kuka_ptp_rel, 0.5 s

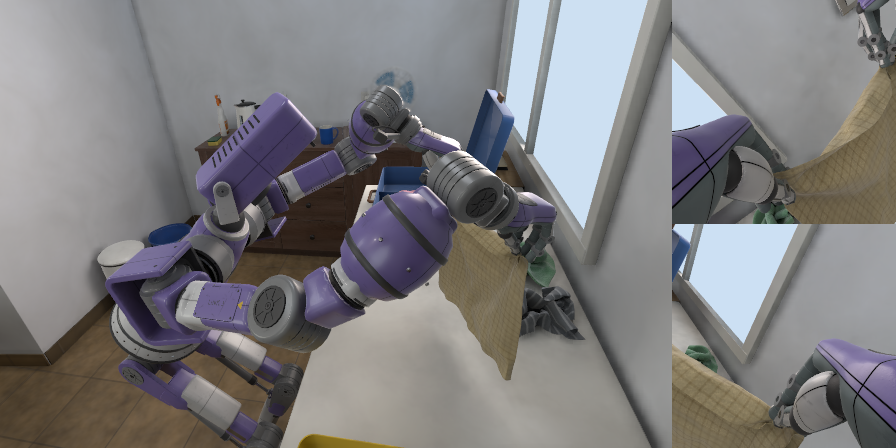R joints 139 24 -55 50 87 -78 -5, 697 -109 329, 13 26 -96, 80 54 26, 0, tips 14 46 124, 22 49 125, 6 55 126, -13 47 122. L joints 143 33 -62 93 65 -99 51, 594 111 330, 21 -1 -98, -98 3 -21, 0, tips 14 -45 125, 22 -53 126, 3 -48 125, -13 -47 121. Torso joints 282. Base. Camera 555 -680 690, -23 84 -49, 97 22 -7

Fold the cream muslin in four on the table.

R: PTP_REL {A1 -5.02, A2 3.46, A3 -2.78, A4 7.02, A5 0.89, A6 5.02, A7 1.94}
L: PTP_REL {A1 -4.22, A2 3.51, A3 -2.82, A4 5.76, A5 -1.75, A6 4.03, A7 3.20}
L: GRIP(0.5)
